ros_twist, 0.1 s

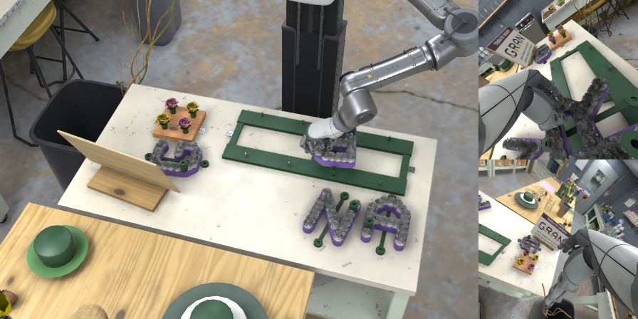R 384 -300 468, 0 0 -100, 100 0 0, 104, tips 9 -10 133, 25 112 135, 7 113 135, -11 113 131. L 566 240 86, -5 2 -100, -27 96 4, 26, tips 15 -30 134, 26 -71 135, 7 -72 135, -11 -47 60. Base. Camera 1744 552 1460, -58 -29 -76, -39 92 -5

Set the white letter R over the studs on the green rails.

right_twist: {linear: {x: 0.000, y: 0.000, z: 0.000}, angular: {x: 0.00, y: 0.00, z: 0.00}}
right_gripper: {position: 0.104}
right_thumb: {thumb_x: 0.000, thumb_y: 0.000, thumb_z: 0.000}
right_index: {index_x: 0.000, index_y: 0.000, index_z: 0.000}
right_middle: {middle_x: 0.000, middle_y: 0.000, middle_z: 0.000}
right_ring: {ring_x: 0.000, ring_y: 0.000, ring_z: 0.000}
left_twist: {linear: {x: -0.079, y: 0.014, z: -0.042}, angular: {x: 0.01, y: 0.02, z: -0.43}}
left_gripper: {position: 0.011}
left_thumb: {thumb_x: 0.000, thumb_y: 0.000, thumb_z: 0.000}
left_index: {index_x: 0.000, index_y: 0.000, index_z: 0.000}
left_middle: {middle_x: 0.000, middle_y: 0.000, middle_z: 0.000}
left_ring: {ring_x: 0.000, ring_y: 0.000, ring_z: 0.000}
cmd_vel: {linear: {x: 0.000, y: 0.000}, angular: {z: 0.00}}
